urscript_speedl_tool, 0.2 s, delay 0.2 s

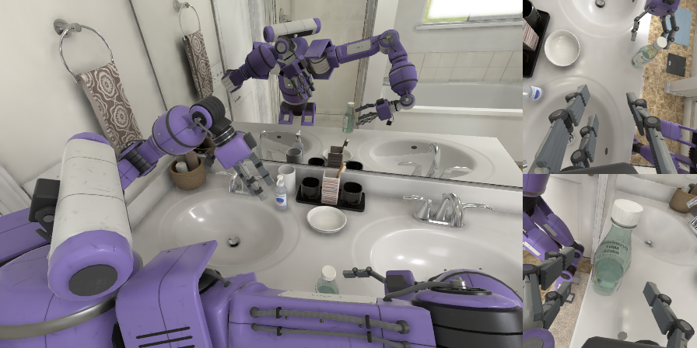R 157 666 338, -86 43 29, 32 0 95, 108. L -45 464 549, 45 87 -20, 7 -26 -96, 54. Camera 748, -6 60 80, 100 9 0

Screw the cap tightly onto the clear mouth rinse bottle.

speedl(in_tool([0.025, -0.001, -0.126, 0.00, 0.00, 0.00]), a=5) # right
rq_move(39) # right
speedl(in_tool([0.000, 0.000, 0.000, 0.00, 0.00, 0.00]), a=5) # left
rq_move(149) # left
